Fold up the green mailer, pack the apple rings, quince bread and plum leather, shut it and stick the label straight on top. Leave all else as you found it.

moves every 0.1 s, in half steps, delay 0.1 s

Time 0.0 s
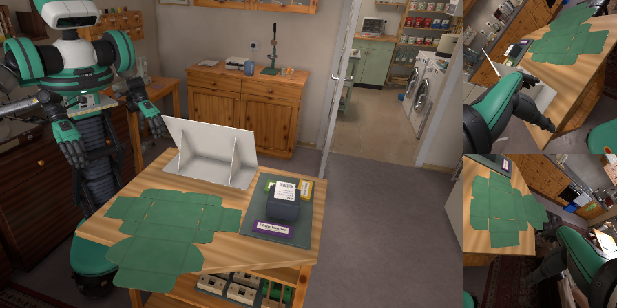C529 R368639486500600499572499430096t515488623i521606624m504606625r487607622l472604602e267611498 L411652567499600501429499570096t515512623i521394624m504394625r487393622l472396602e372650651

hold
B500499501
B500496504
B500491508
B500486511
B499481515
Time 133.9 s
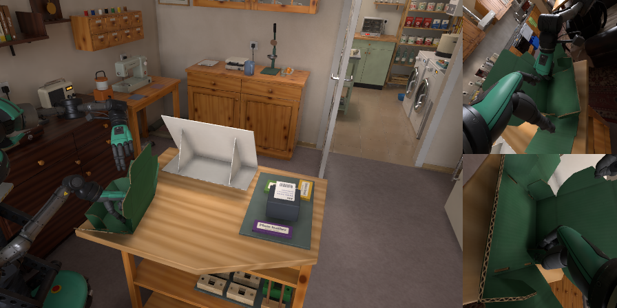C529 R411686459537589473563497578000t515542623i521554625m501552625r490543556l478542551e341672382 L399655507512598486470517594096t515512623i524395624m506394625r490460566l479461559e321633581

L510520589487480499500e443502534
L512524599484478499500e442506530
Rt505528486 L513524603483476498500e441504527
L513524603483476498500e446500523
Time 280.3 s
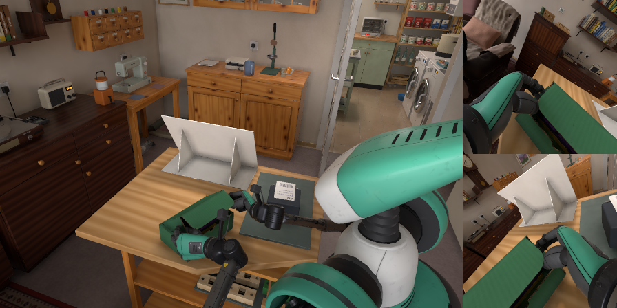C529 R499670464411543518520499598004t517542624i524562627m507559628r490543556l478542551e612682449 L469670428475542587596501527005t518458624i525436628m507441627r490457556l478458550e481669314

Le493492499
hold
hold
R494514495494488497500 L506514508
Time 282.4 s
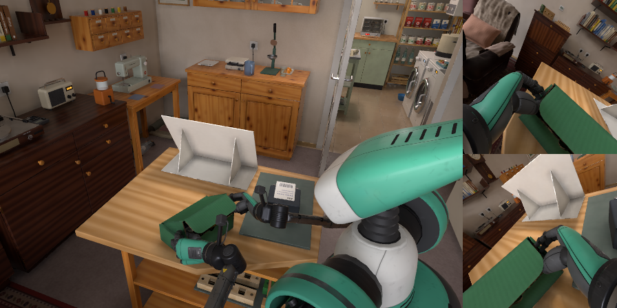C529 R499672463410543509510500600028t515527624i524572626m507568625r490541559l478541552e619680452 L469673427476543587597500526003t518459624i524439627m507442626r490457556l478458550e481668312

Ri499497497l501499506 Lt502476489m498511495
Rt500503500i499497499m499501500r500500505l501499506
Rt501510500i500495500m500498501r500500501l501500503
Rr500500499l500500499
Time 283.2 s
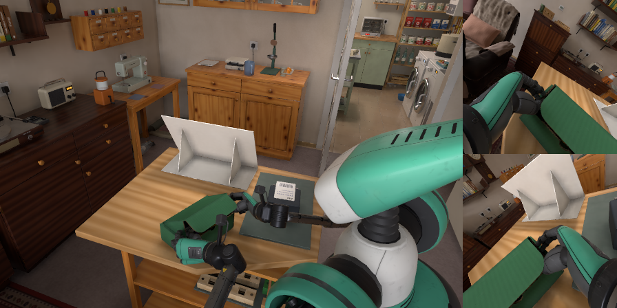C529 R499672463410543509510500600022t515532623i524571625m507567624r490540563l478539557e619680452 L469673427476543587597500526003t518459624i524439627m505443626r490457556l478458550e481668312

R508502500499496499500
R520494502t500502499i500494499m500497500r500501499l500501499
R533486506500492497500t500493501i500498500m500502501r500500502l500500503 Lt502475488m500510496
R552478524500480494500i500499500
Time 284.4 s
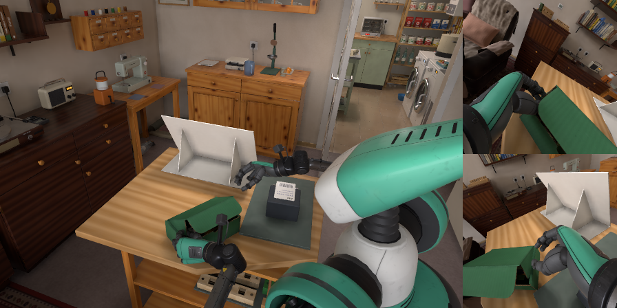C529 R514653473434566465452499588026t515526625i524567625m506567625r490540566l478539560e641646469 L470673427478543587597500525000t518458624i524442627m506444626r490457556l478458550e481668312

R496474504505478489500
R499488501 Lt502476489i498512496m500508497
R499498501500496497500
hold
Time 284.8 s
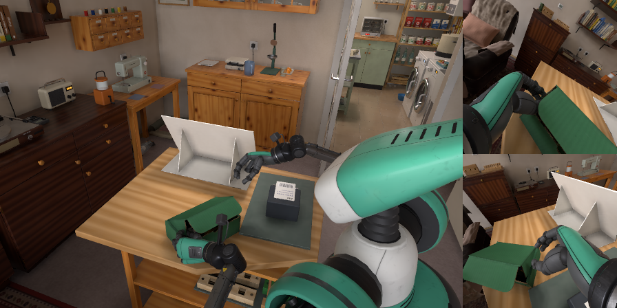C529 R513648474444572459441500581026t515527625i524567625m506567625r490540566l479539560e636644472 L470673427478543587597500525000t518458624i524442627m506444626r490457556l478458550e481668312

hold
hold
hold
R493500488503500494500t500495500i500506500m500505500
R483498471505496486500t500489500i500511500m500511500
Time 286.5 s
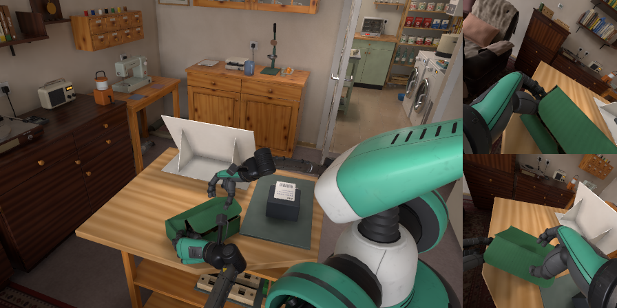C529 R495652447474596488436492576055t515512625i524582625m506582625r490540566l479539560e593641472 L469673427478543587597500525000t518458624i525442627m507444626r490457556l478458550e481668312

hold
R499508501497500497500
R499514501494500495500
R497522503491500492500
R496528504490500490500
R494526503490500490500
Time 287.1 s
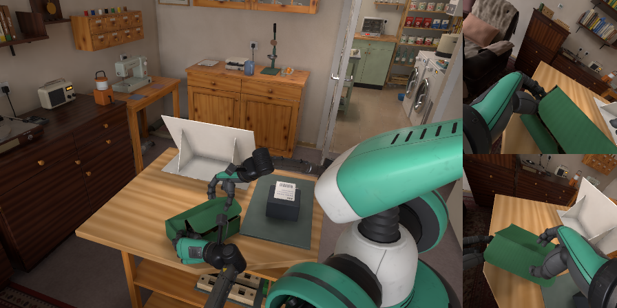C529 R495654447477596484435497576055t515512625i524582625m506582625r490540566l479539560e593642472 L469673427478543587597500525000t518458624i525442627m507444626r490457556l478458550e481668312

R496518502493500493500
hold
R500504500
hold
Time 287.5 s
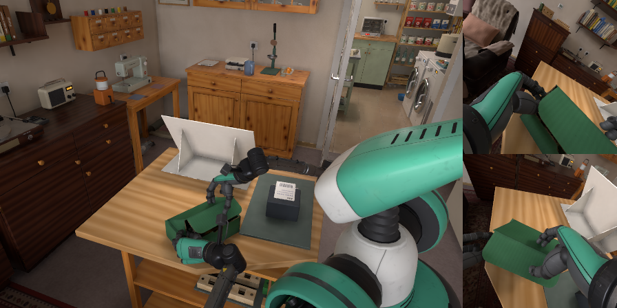C529 R494657447482596479435504576055t515512625i524582625m506582625r490540566l479539560e592643472 L469674427478543587597500525000t518458624i525442627m507444626r490457556l478458550e481668312

hold
Lt500487495i499506498m500504499
Lt500499500i500501500m500501500
Lt500501500i500499500m500499500
Lt500501500i499499500m500498500
Lt500501500i499498500m500497500
Lt500502499i499497499m500496500
Lt498509500i500493499m500490500r500502504l501501503
Lt498512500i500492498m499486499r500501503l500501503
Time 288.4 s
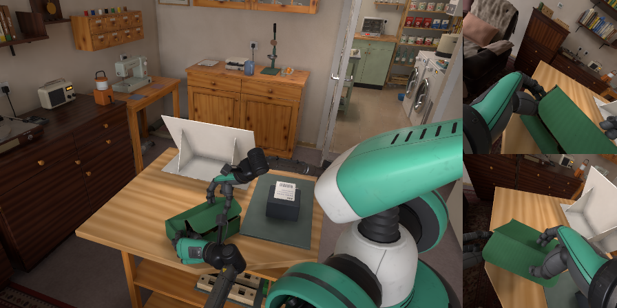C529 R494658447482596479435504576055t515512625i524582625m506582625r490540566l479539560e592643472 L470674427478543588597500524007t518461624i524438627m507442626r490457556l478458550e481668312

Lt498510500i500495499m499487499r500502507l501502506
Lt498506500m499495499r500501504l500501503
Li500501500m500502500r500500504
Lr500500502l500500502
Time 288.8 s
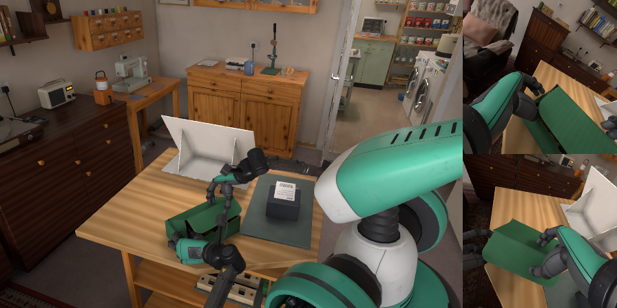C529 R494658447482596479435504576055t515512625i524582625m506582625r490540566l479539560e592643472 L469674427479544587597500524027t516473624i524432625m506429625r490459563l478460556e481668312

Lm500503501r500500502
Lr500500502
Lr500500502l501500502
Rm500500501 Lr500501501
Lr500501501
hold
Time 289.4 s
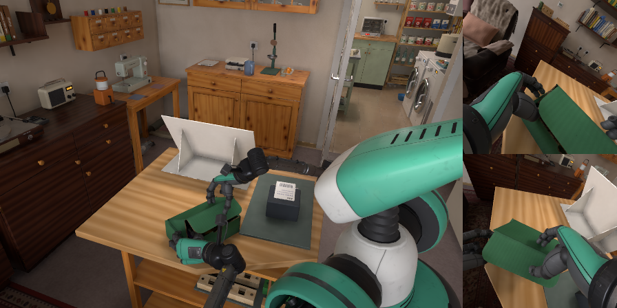C529 R494657447482596479435504576055t515511625i524582625m506582626r490540566l479539560e592643472 L469674427479544587597500524026t515474624i524433625m506432626r490460566l479460559e481668312

L499500499500502500500l500501500
L498498496500508500500
L495494490500518500500
L495488485500528500500
Rm500500499 L482484469499536501500
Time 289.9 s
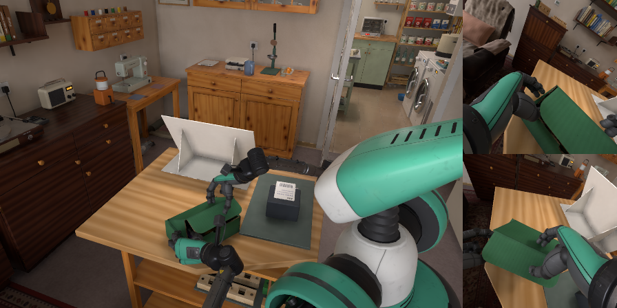C529 R494657447482596479435504576055t515511625i524582625m506582626r490540566l479539560e592643472 L469673427484544588598500518026t515474624i524433625m506432626r490460566l479461559e480666308

L462484447496542502500
L447484442489548503500
Rm500499500 L443482458482554505500
L446480482479552511500
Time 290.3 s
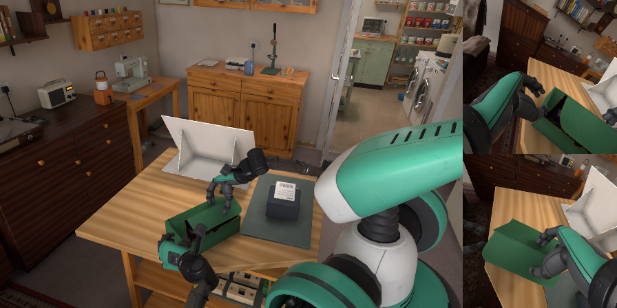C529 R494658447482596479435504576056t515511625i524582625m506582625r490540566l479539560e592643472 L463670418508547588600501490026t515474624i524433625m506432626r490460566l479461559e478647289

L452480502479548513500
L459482511479544513500
L462482517478542515500
L464484521476544516500
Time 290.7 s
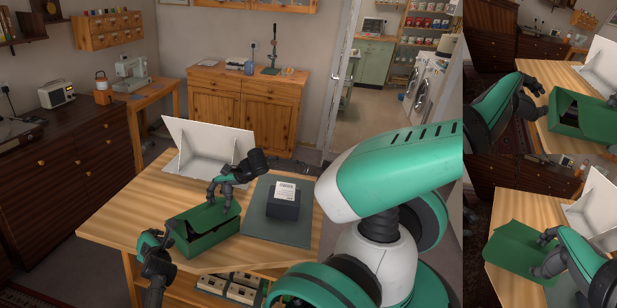C529 R494658447482596479435504576055t515511625i524582625m507582625r490540566l479539560e592643472 L454666416532561573590504457026t515474624i524433625m506432626r490460566l479461559e476636287

L465484525475546515500e469500562
L467484527474550516500e469500577
L470484524476546516500
L479488519483536512500
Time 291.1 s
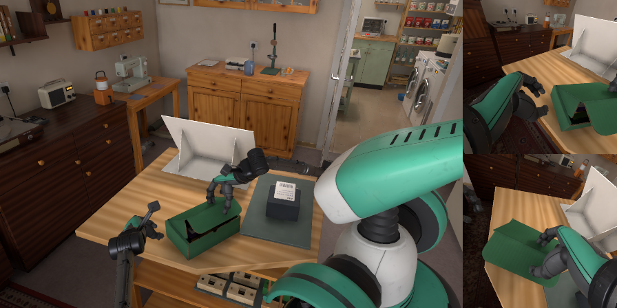C529 R494658447482596479435504576055t515511625i524582625m507582625r490540566l479539560e592643472 L447663420545575548571502430026t515474624i524433625m506432626r490460566l479461559e470636299

L488494510489522509500
hold
hold
Rm499499501
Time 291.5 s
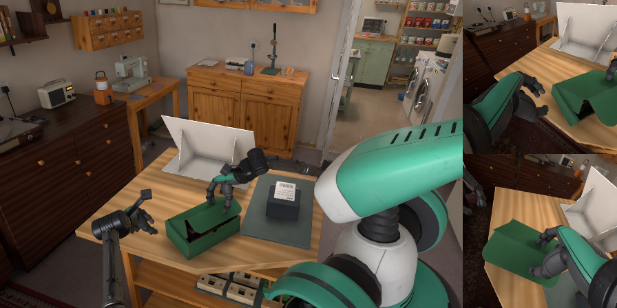C529 R494658447482596479435504576055t515511625i524582625m507582625r490540566l479539560e592643472 L444661422547582533557500418026t515474624i524433625m506432626r490460566l479461559e468637309

hold
L500504503499502501500t500505500i500495500m500496500
L496504510499510507500t500510500i500490500m500490500
L494506521499520513500t500515500i500485500m500485500
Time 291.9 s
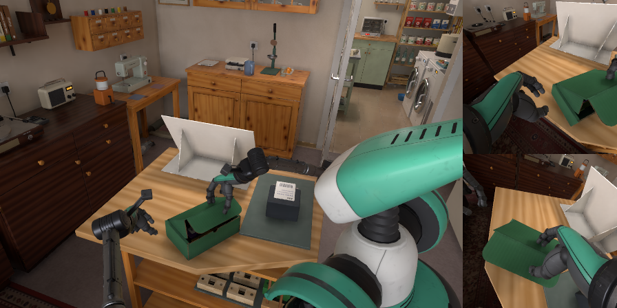C529 R494657447482596480435504576055t515511625i524582625m506582626r490540566l479539560e592643472 L444661422547582532556500417031t515476624i524430625m506430626r490460566l479461559e468637309

L491508536496534521500t500517500i500484500m500483500
Rm500498500 L492512547495546531500t500513500i500488500
Rm500498499 L490514554494554536500
L490514554493556537500
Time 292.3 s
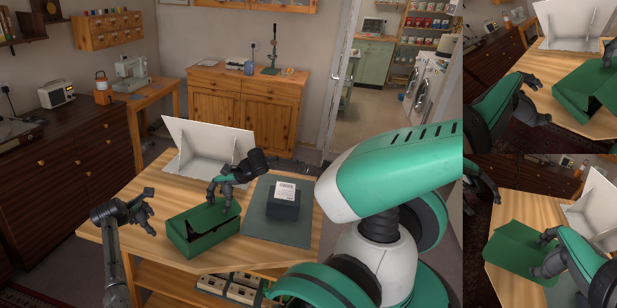C529 R494657447482596480435504576055t515511625i524582625m506582626r490540566l479539560e592643472 L442663430539590518532505405067t515494624i524412626m506412626r490460566l479461559e467638321

L492514555494556538500
Rm500499500 L496516554496556540500
L503518555497556538500
L515520558501558537500
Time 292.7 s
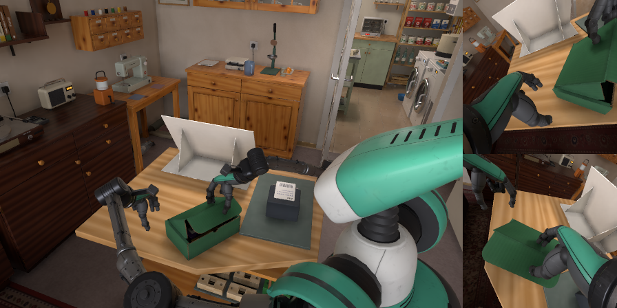C529 R494658447482596479435504576055t515511625i524582625m506582625r490540566l479539560e592643472 L440667442515599501486503401070t515496624i524411626m506411626r490460566l479461559e470634347

L533524561507558534500
L549530565511558532500
L560534565514560529500
L566534562514556526500e528502549
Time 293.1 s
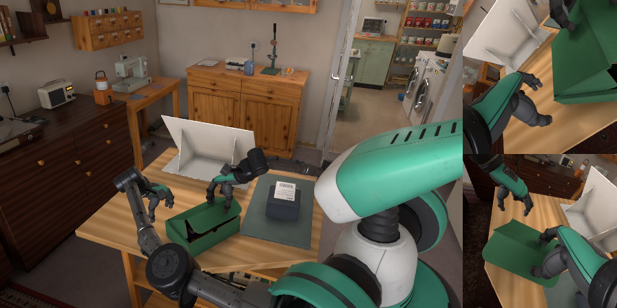C529 R494658447482596479435504576055t515511625i524582625m507582625r490540566l479539560e592643472 L447672453496600504451502413070t515496624i524411626m506411626r490460566l479461559e475633359

L563532553513544521500e521504536
L554530542509530514500
Rm499499500 L545526528
L536522517501504501500
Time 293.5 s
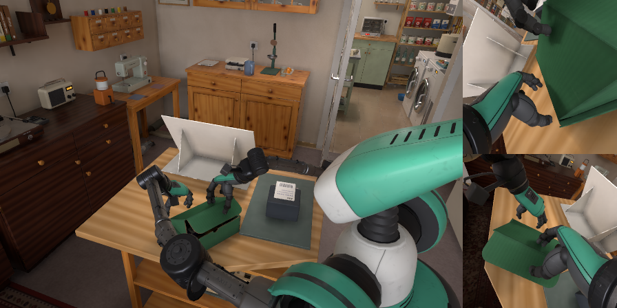C529 R494658447482596479435504576055t515511625i524582625m506582625r490540566l479539560e592643472 L458678464486598514428500431070t515496624i524411626m506411626r490460566l479461559e480635367

L524516509
L514510505
hold
L503504500
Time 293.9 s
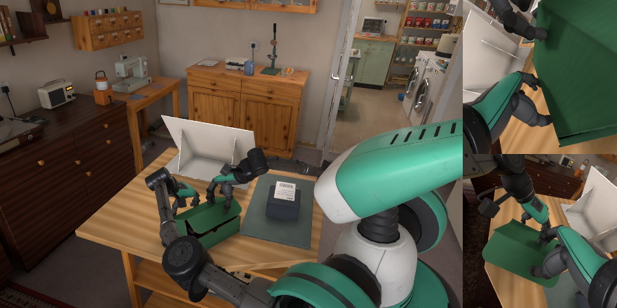C529 R494658447482596479435504576055t515511625i524582625m506582625r490540566l479539560e592643472 L463680466486598515428500431070t515496624i524411626m506411626r490460566l479461559e481637368

hold
hold
R500504500503502503500 L503502497
R500506500507502507500m500499500 L505504494
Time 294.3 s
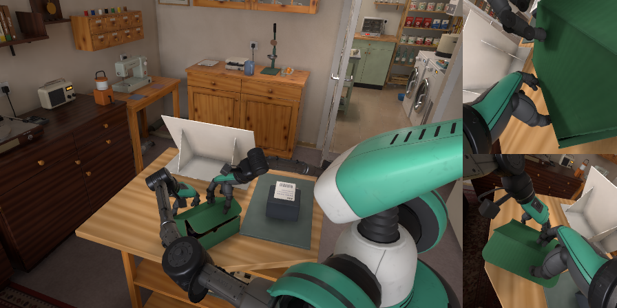C529 R494658447482596480435504576055t515511625i524582625m506582625r490540566l479539560e592643472 L463681466486598515428500431070t515496624i524411626m506411626r490460566l479461559e481637368

R499512501515500514500 L508504494
R499518501522500518500 L508506494
R499522504525500520500m500501500 L508504494
R495524506523500519500
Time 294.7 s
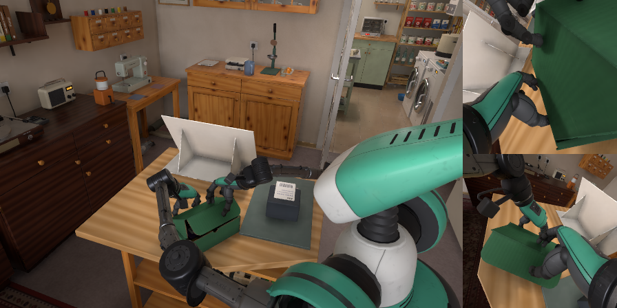C529 R493660448472596491436489576055t515511625i524582625m506581625r490540566l479539560e595644472 L464681465486598515428500430070t515496624i522411626m506411626r490460566l479461559e480638366

R493524510515500514500e514504502 L506504497
R492522512507500507500
R492516512503500503500t500502499 Li503498500
R493512507
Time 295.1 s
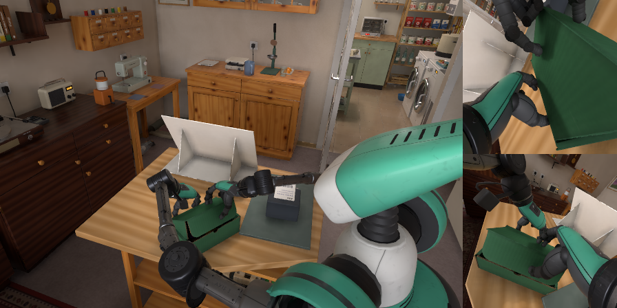C529 R492664450464593500438477574057t515510625i524582625m506582625r491540566l479539560e598646472 L464681465486598515428500430070t515496624i522412626m506411626r490460566l479461559e480638365

Lt501499500i504498500
Rr499500501 Li504498499
Rt499504500
Rt499504501 Li504498499
Rt499505501
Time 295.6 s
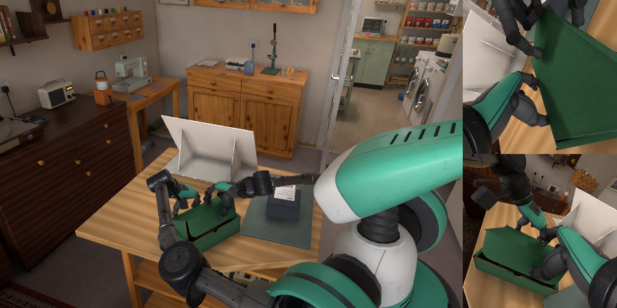C529 R491664451464593500437476574057t515510624i524582625m506582625r490540566l478539560e598647472 L464681465486598515429500430069t515496624i523412625m506411626r490460566l479461559e480638365

R500508503 Li504497500
R500512500501500501500r500499500
R503520497507498507500t500504500 Li504497500
R507526493513498512500t500504500
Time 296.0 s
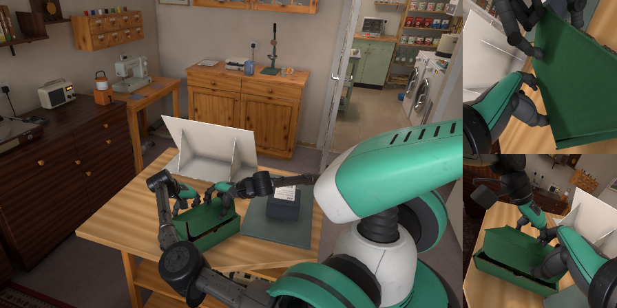C529 R491665451464593500437476574055t515511625i524582625m506582625r490540566l478539560e598647472 L463681465486598515429500430069t515495624i523411625m506411626r490460566l479461559e480638365

R511528491520500516500 Li504498500
R510526490522502518500
R508522491516500515500r501500501
R507516493510500510500 Li504498500
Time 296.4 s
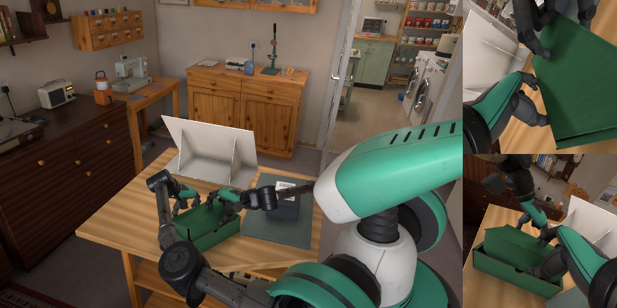C529 R492669450455589511440461570055t515512625i524582625m506582625r490540566l478539560e601651471 L463681465486598515429500430069t515495624i524411625m506411626r490460566l479461559e480638365

R504510496506500505500
hold
Rt499503499r500500499
Rt499502499
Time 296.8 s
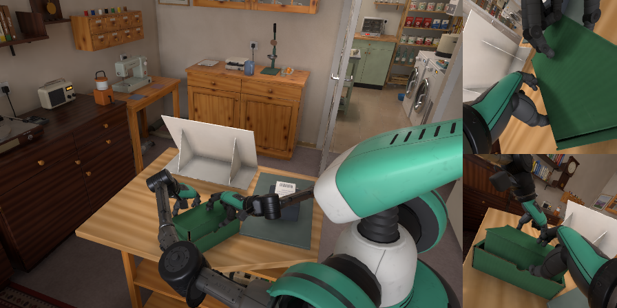C529 R493670449451586514441455568053t515513624i524582625m506582625r490541567l478539560e603652471 L463681465486598515429500430069t515495624i524411625m506411626r490460566l479461559e480638365

hold
R499504499498502496500 Li504497500
R497502497495504490500t499501500r499499499
R493498493494506480500
R491494489491506472500
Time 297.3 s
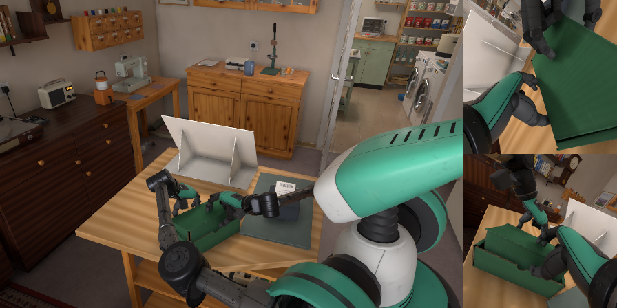C529 R492670449456589513440460570054t514513624i524582625m506583625r490540566l478539560e601652471 L463681465486598515429500430069t515495624i524411626m506411626r490460566l479461559e480638365

R493494488486504468500t500501501m501498500e445472495
R497496486482504467500t501501501m501497500
R505504486475502468500t501499500m501495500
R511510483472500471500
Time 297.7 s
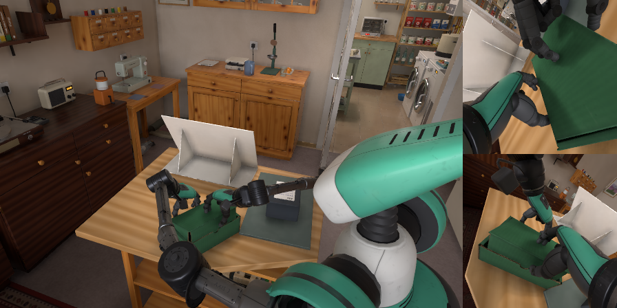C529 R492669446477597505436481575056t514513625i524582625m507586625r490540566l478539560e591648470 L463681465486598515429500430069t515495624i524411626m506411626r490460566l479461559e480638365

R514518485477500481500m500493500
R512522487484500488500t500499500m499493500 Li503498499
R510520490491500492500
R507514493496500496500 Li502497499
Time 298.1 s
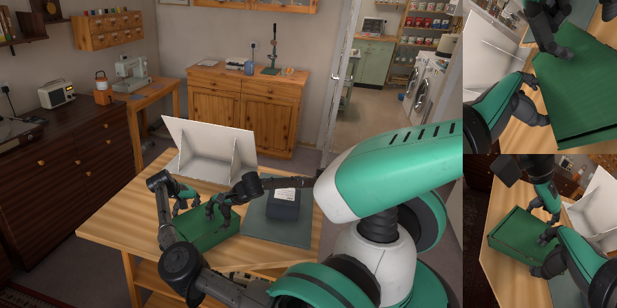C529 R494673443489599491435500576054t515512624i524582625m507581625r490540566l478539560e588649468 L463681465486598515429500430069t515495624i524412626m506411626r490460566l479461559e480638365

R503510497
Rm500499500
Li502496500
Rm500501500 Li503495500
hold
R503506500m500502500
R503508500
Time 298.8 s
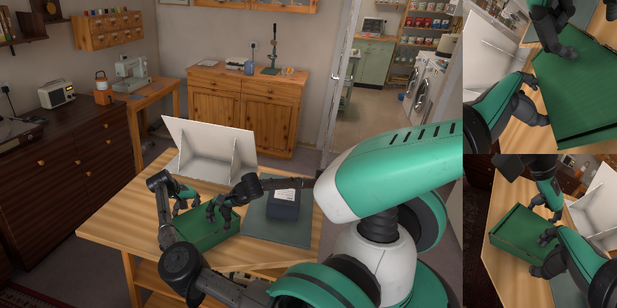C529 R495674442491599490435502576054t515512624i524582625m506579625r490540566l478539560e588649468 L463681465486598515429500430069t515495624i524410626m506411626r490460566l479461559e480638365

Rm500502501
R501508501
R501510501m499502501
Rm499503502
hold
R501510501m500504502
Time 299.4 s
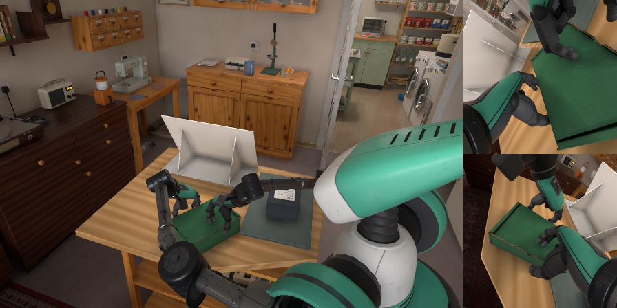C529 R495674442490599490435501576054t515512624i524582625m506580624r490540566l478539560e589649468 L463681464486598515429500430069t515495624i523411625m506411626r490460566l479461559e480638365

Li502497499
Rm500505502
Li503497499
hold
Rt500503500i500497500m500500502 L506502500t500497500i502502500m500503500
R501502501t500505500i500495500m500496501 L504494501t500491500i501509500m500508500
R501492501t500505500i500495500 L501484501500500500500t500488500i501513500m500512500
R510472504500500500500t500505500i500495500m500495500 L497462494501494499500t499488500i500512500m500512500
R520450508503498503500t500504500i500495500m500495500 L491442483503482494500t499490500i500512500m500512500
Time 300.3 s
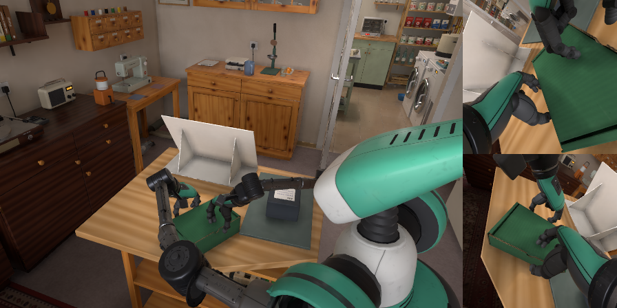C529 R495673442491599490435502576046t515516624i524577625m506577625r490540566l478539560e588649468 L464680465486598514429500430053t516488624i524420625m506419626r490460566l479461559e480638366

R543444516509494505500t500504500i500495500m500495500 L490434458507464484500t500491500i500505500m500506500e455488425
R567448525514490508500t500504500i500495500m500495500 L494438434508448477500t500496500i500504500m500506500
R580454534516488509500t500504500i500495500m500495500 L499444419509440473500t500497500i500503500
R583460540516488509500t500504500i500495500m500495500 L506446421512438476500t500500499i499500500m500501499
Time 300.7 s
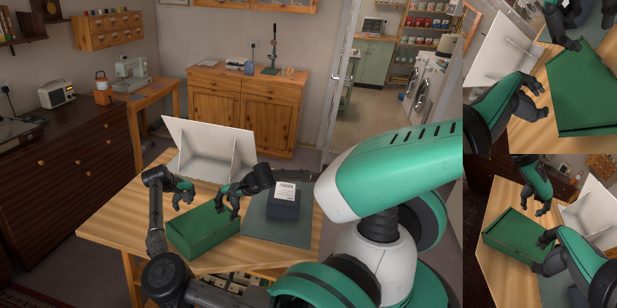C529 R505662446486599497431493572034t515521624i524570625m506570625r490540566l478539560e601645473 L462665455493598516452510413031t515477624i524430625m506431626r490460566l479461559e469637345

R579466550513488507500t500504500i500495500m500495500e608470519 L515458432516438482500t501487497i499506499m500506498r500500498l500499499
R577472558510488504500t500504500i500495500m500495500 L525472441522438491500t500498500i500501500m500501500r500500499l500499500
R573476566507488501500t500504500i500495500m500495500 L537488449525440499500t500494499i500503499m500503499
R573478568507488501500t500505500i500495500m500495500 L544498456529442508500t500504502i501498501m500498501r500500501
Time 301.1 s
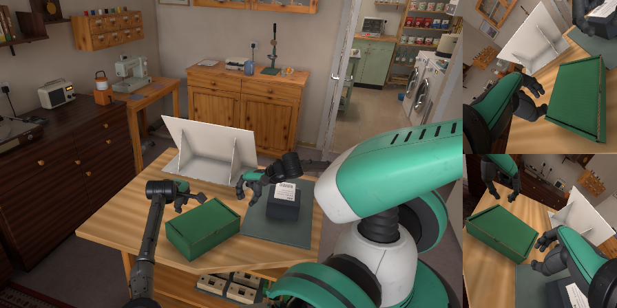C529 R519655456482598503427484566024t515525624i524565625m506565625r490540566l478539560e618641476 L464658443494597524490524403020t515469623i523434625m506435624r490460565l478461559e466637326

R572480570507486501500t500505500i500495500m500495500 L548506466529442513500t500503501
R572480570507486501500t500505500i500495500m500494500 L550508473530442517500
R572480570506488503500t500505500i500495500m500494500 L550510476530442520500l501501500
R572480570506488503500t500505500i500494500m500494500 L547510476530442520500
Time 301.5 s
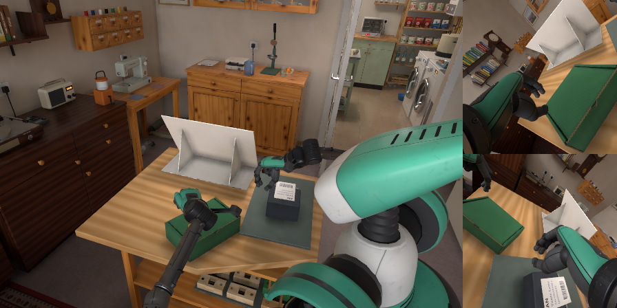C529 R534650470481598507421480558012t515531624i524559626m506558626r490540566l478539560e643632471 L472658436473589537526544414025t515473624i524432626m506433625r490460566l478460559e468641316

R570480568506488503500t500505500i500494500m500494500 L546512477530440520500e517558573
R570480568507488501500t500505500i500495500 L546512477530440520500e524558591
R569482567507488501500t500505500 L547514479529440522500e533558605
R563482562506488503500t500505500 L546514480528440520500e549562609
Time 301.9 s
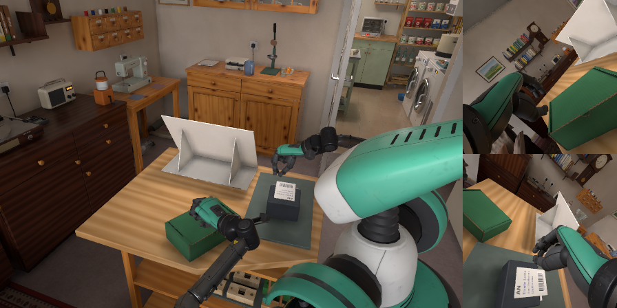C529 R548646484479597510416477550000t515537625i524552626m507551626r490540566l478539560e663619459 L481658431445574539548566441026t515473624i524432626m506433625r490460566l479461559e471653327

R547486547504492501500t500503499i500499499m500500499e530482465 L545514482528442520500e577590594
R532492530503496500500t500508497i499496498m499497498l501500499 L542514482526444519500e614622563
R515500514500498500500t501518493i497491496m499492495r501501498l501501498 L532516483517454514500e612608536
Rt501513496i498494498m499494497r501500497l501501497 L521512487510468510500e581566519
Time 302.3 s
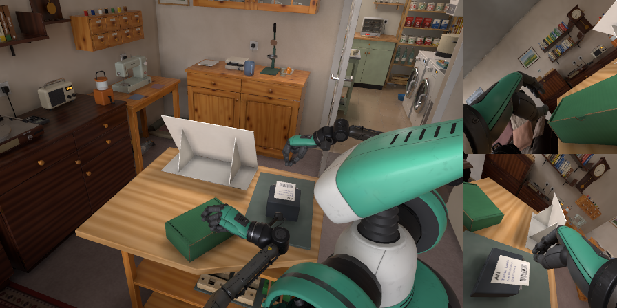C529 R558642494477597512414474544000t515541624i524550625m506550625r490540566l479539559e670614451 L489659426423558527553582477026t515474624i524432626m506433625r490460566l479461559e486671344

Rt500502499i500498499m500499499r500500497 L508508494506484505500e540528510
R499502499i500498499r500500497l500500498
Rr500500497l500500498
Rr500501498
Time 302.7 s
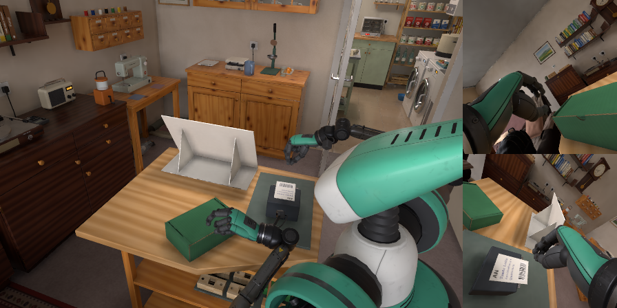C529 R559642494477597511414474543000t515542624i524550625m506550625r490540562l479540556e670613451 L492660424417553519552585489026t515474624i524432626m506433625r490460566l479461559e497680346

Rl500501499
hold
B500499500
B500497500
B499495500
